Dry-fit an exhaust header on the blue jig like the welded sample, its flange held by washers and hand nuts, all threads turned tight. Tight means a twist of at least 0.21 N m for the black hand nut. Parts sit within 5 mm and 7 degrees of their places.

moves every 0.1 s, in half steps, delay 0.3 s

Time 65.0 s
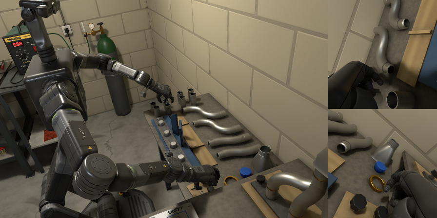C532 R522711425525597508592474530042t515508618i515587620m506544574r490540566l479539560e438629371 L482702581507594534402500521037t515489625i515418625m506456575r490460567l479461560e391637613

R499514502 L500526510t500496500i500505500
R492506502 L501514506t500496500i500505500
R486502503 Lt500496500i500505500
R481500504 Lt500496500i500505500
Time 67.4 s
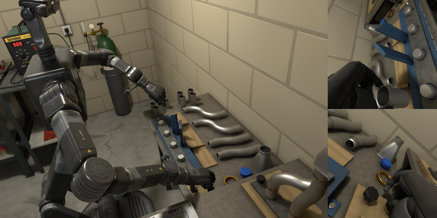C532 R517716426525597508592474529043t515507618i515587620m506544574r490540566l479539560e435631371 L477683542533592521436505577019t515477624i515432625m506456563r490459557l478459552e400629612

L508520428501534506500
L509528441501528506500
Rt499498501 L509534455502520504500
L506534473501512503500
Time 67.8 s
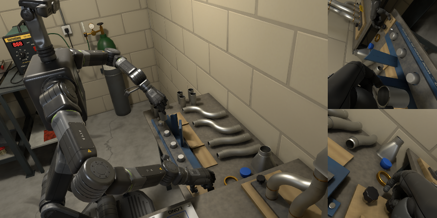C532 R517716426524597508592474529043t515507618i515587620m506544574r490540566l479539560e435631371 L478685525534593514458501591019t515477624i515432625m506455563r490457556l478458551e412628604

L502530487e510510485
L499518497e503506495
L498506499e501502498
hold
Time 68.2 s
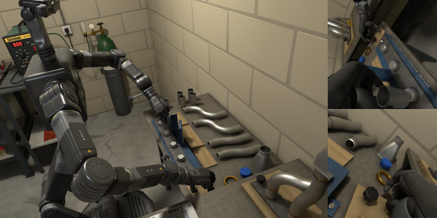C532 R517716426524597508592474529043t516507619i515587620m506544574r490540566l479539560e435631370 L479692516533594511470499595019t515477624i515432625m506455563r490457556l478458551e417630599

Rt499498500
hold
hold
Rt498498500 L501500503497500501500
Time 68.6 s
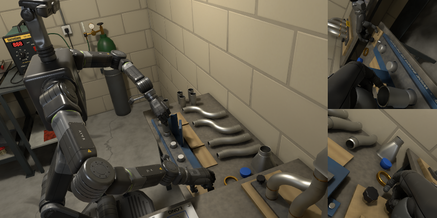C532 R517716426524597508592474529043t515507619i515587620m506544574r490540566l479539560e435631370 L479694516533594511470500595019t515477624i515432625m506455563r490457556l478458551e418630598

L502500504496500502500
L502502504494498505500
L503500502494500505500
L503502502494500505500
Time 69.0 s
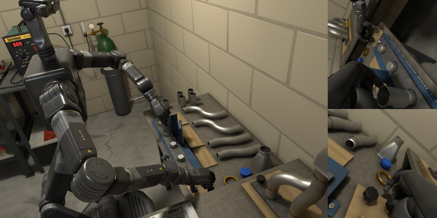C532 R517716426524597508592474529043t515507619i515587620m506544574r490540566l479539560e435631370 L480694516532594510470501595019t515477624i515432625m506455563r490457556l478458551e418630599

L503502502494500505500
Rt499498500 L502504501
L500506500
L499510502
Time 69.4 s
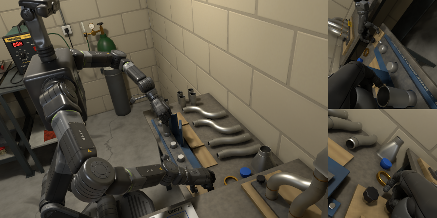C532 R517716426524597508592474529043t515507619i515587620m506544574r490540566l479539560e435631371 L480695516529596506469503595019t515477624i515432625m506455563r490457556l478458551e418630599

L499510502499500502500
L499508502501500503500
L500506500
L500508500502500504500
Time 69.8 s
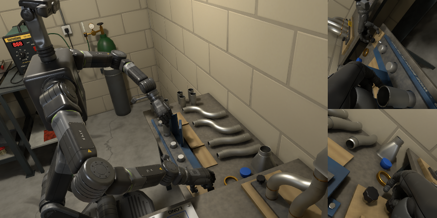C532 R517716426524597508592474529043t515507618i515587620m506544574r490540566l479539560e435631371 L481696516527596505469504595019t515477624i515432625m506455563r490457556l478458551e418631598

L500508500504500505500
L500508500504500505500
L502508501502500504500
Rt499498500 L502508501502500504500
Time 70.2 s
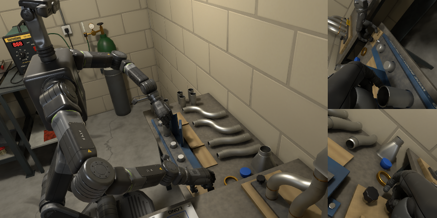C532 R517716426524597508592474529043t515507618i515587620m506544574r490540566l479539560e435631371 L481699516525597506469502595019t515477624i515432625m506455563r490457556l478458551e419631597

L500508500
L499508502
L499508502
L498508503498500499500
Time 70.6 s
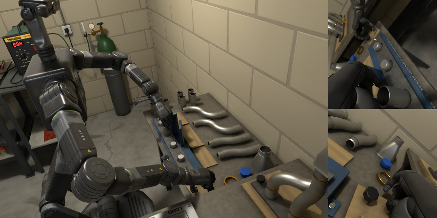C532 R517716426524597508592474529043t515507618i515587620m506544574r490540566l479539560e435631371 L481700516522597508469500595019t515477624i515432625m506455563r490457556l478458551e420631595

L496506502498500496500
L495508504497500493500
L496506502496500492500
L496506502
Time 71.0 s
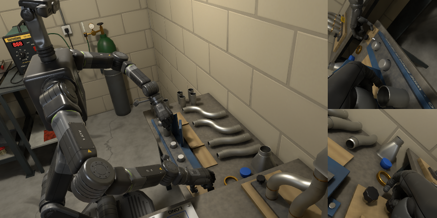C532 R517716426524597508592474529043t515507618i515587620m506544574r490540566l479539560e435631371 L481702516522597507469500595019t515477624i515432625m506455563r490457556l478458551e420632595

L498502503498500496500
hold
L499500502
hold
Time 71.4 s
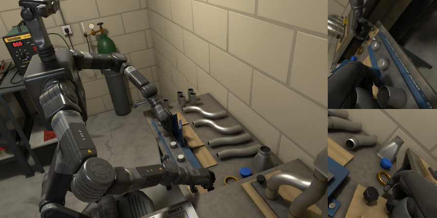C532 R517716426524597508592474529043t515507618i515587620m506544574r490540566l479539560e435631371 L480704516526596505469503595019t515477624i515432625m506455563r490457556l478458551e418634596

hold
R497482501t499497500 Lt500490498i501510498
R496464499 Lt501500500i500501500
R492454497498504506500t500499500 Lt500501500i500499500
R482464495498510513500t501502500 L498496503t500501500i500498500
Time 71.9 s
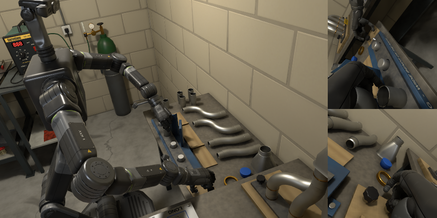C532 R517716426524597508592474529043t515507618i515587620m506544574r490540566l479539560e435631370 L480704516527596505469504595019t515477624i515432625m506455563r490457556l478458551e417634596

R474486492495514521500 L494486501t500502500i500498500
R465510491493516524500t501504497i500497496 L492472502t500503500i500498500
R470522491493516524500t501510489i501492488 L487456501t500507500i501492500m500501504r500502504l500502503
R476526493495514521500t501512489i501488489 L484448509t500505500m500502507r500501503l500501503
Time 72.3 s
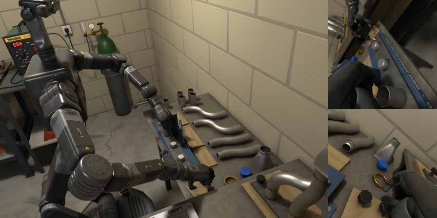C532 R514709425519598506595480525044t515506618i515587620m506544574r490540566l479539560e436624368 L480704516527596505469504595022t515479624i515429625m506455563r490457556l478458551e417634597

R485526497496512517500t501511492i501489493 L482446534500498500500i500494500m500502508r500502507l501502506
R488526499497508512500t501509497i501490498 L481448560500496500500m500500506l501500504e467456548
R494514501t501510499i501493500 L481448581500494500500m500499504r500500504l500500503
Rt502509500i501495500 L481448591500494500500m500499503r500500502l500500502
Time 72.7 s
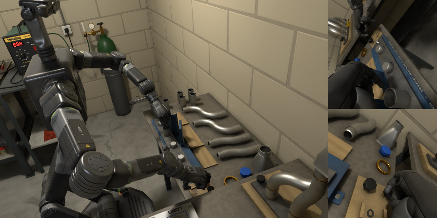C532 R509714423504600501599496516028t516517608i516576609m506544574r490540566l479539560e438625369 L478695517527596505469504595031t515485624i516422625m506457568r490458559l478459553e415630601

R500498500500500500500t501505500 L481448596500496500500r500500502
Rt500496499i501496499m500500499r500500499l500500499 L482448597500498500500
Rt499495500i500497500m501500500r500499500l500499500 L485448596r500500502l500500501
Rt500501500m500500501r500499500 L485448596r500501501
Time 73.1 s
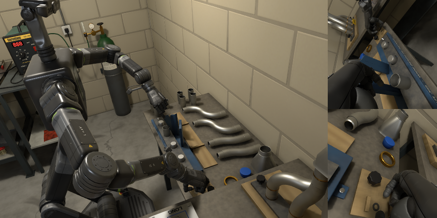C532 R508717423500600500599500513012t517528607i517568608m506544574r490540566l479539560e438626370 L474685533527596506466504594032t515486624i515421625m506456573r490459564l478460558e404620613

Rt501503500m500500501r500500501 L486450595
Rt501504500r500501500 L488448596l501501501
Rt500503498i501496498m500500499r500501499l500501499 L488448596500502500500
Rt500501500i500500499r500500499l500501500 L488444596500504500500
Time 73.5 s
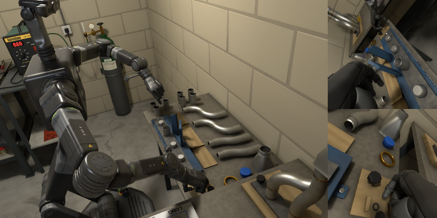C532 R508717423500600500599500513012t517527607i518565608m506543574r490540566l479539559e438626370 L471675552527596506465504594032t515486624i515421625m506456574r490460566l478460559e391613620

Rt500501500 L490444593499506502500e458474512
Rr500500501 L491446588
Rm500500501 L492452579501504503500
Ri500500501 L493458568
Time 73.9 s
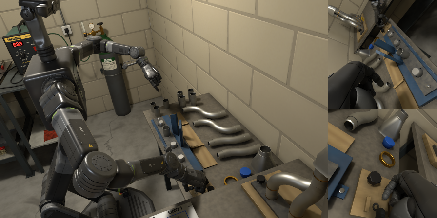C532 R508716423500600500599500513008t518530606i518563607m506543574r490540566l478539559e438626370 L469664571528596506467504594032t515486624i515421625m506456574r490460566l479461560e380609624

L493464556500502500500
L492474543
L496484527
hold
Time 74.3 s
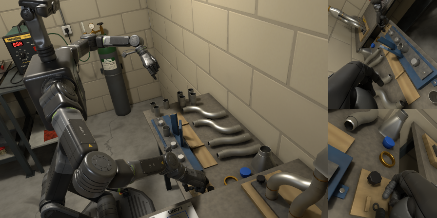C532 R508716423500600500599500513009t518530606i518565608m506543574r490540566l478540560e438626370 L468655586527596505469504595032t515486624i515421625m506456574r490460566l479461560e375606625

hold
hold
L498500499
hold
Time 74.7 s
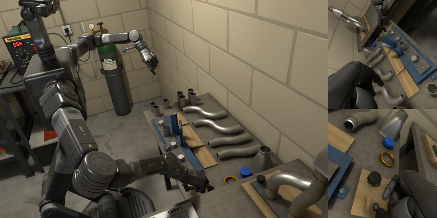C532 R508716423500600500599500513009t518530606i518564608m506543575r490540566l478540560e438626370 L467652591527596504469505595032t515486624i515421625m506456574r490460566l479461560e374605625

hold
L498500499
hold
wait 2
R498510499500504500500
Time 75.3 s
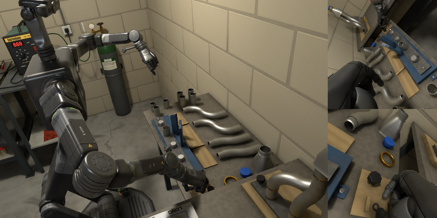C532 R508716423500600500599500513009t518530606i518564608m506543575r490540566l478540560e438626370 L467653591527596504469504595032t515486624i515421625m506456574r490460566l479461560e374606625

R498522499500506500500
R497528501500508500500
R497524501500506500500
R497514501500504500500
hold
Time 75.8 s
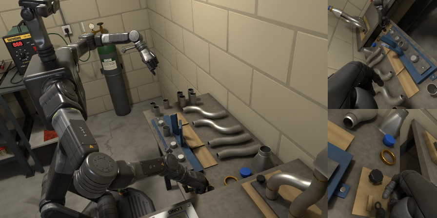C532 R508720422500600500599500510009t518530606i518564608m506543575r490540566l478540560e439628371 L467653591527596504469504595032t515486624i515421625m506456574r490460566l479461560e374606625

hold
hold
hold
Rt500503500i500497500
Rt500505500i501495500
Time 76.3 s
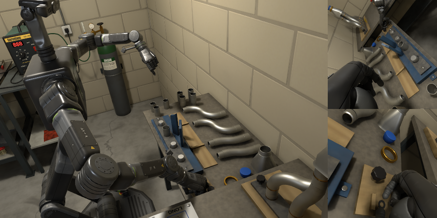C532 R508722423500600500600500508009t518530606i518564608m506543575r490540566l478540560e439630372 L467653591527596504469504595032t515486624i515421625m506456574r490460566l479461560e374606625

hold
Ri501495500
Ri500495500
Rt500498499i500499499m500500499r500500499
Rt500501498i500497498m500500497r500500497l501500498
Ri500498498
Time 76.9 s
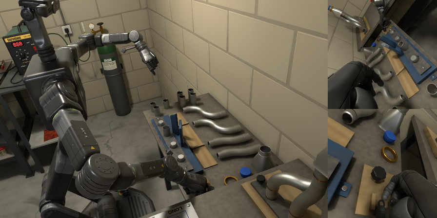C532 R508722423500600500600500508002t518534607i519560608m506543575r490540566l478540560e439630372 L467653591527596504469504595032t515486624i515421625m506456574r490460566l479461560e374606625

Rt500504498i500497499m500500497r500500497l501500497
Rm500500497r500500497
Rm500500497r500500497l500500498
Rm500500497r500500497l500500498
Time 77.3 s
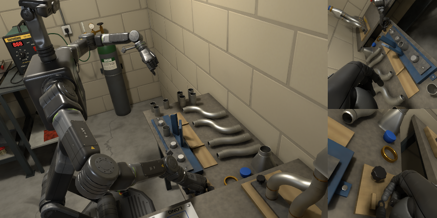C532 R507722423500600500600500508003t518533606i518559607m506543572r490540564l479540558e439630372 L467653591527596504469504595032t515486624i515421625m506456574r490460566l479461560e374606625

Rm500500497r500500497l500500498
hold
R500490500m500500497r500501498l500501498
R499474502
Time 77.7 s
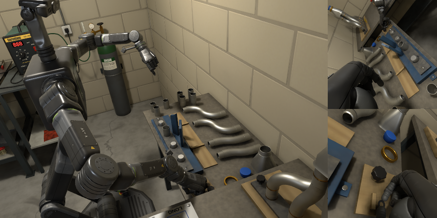C532 R507722423500600500600500508003t518533606i518559607m506544568r490540561l479540555e439630372 L467653591527596504469504595032t515486624i515421625m506456574r490460566l479461560e374606625

R498458513499498497500
R491452530495494497500m500501499r500501499l500501499
R486454553493490495500t500502499i500497499m500501500
R482458572495490497500t500501499i500498499m500500501r500501501l500500501
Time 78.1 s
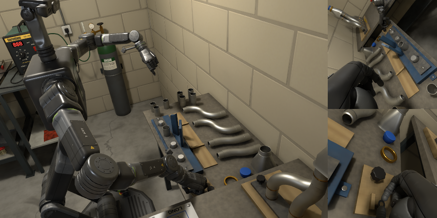C532 R507719423500600500600500508003t518534606i518559608m506544565r490541558l478541553e438628371 L467653591527596504469504595032t515486624i515421625m506456574r490460566l479461560e374606625

R481468581500494500500m500500502
R481476581503498502500m500500503r500500502l501499502
R481484574505502503500
R483492564505502503500
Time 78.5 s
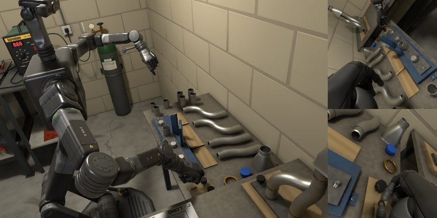C532 R504711434503600497599498514003t518534606i518559608m506544565r490542558l478541553e440629373 L467653591527596504469504595032t515486624i515421625m506456574r490460566l479461560e374606625

R487502547
R491512530
R493514517e508512513
hold
